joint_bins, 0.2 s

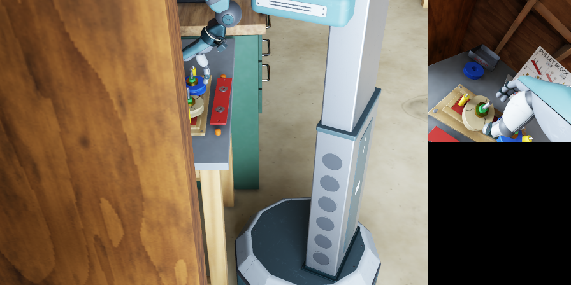R joints -25 70 135 -63 7, 349 158 986, -2 6 -100, 94 34 0, 61, tips 15 9 124, 24 85 126, 7 85 125. Torso joints 966. Base. Camera -408 1299 1847, 40 -66 -63, -87 -48 -6

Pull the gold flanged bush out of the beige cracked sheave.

125 127 122 133 140 163 128 128 128 128 128 128 128 128 128 128 128 128 128
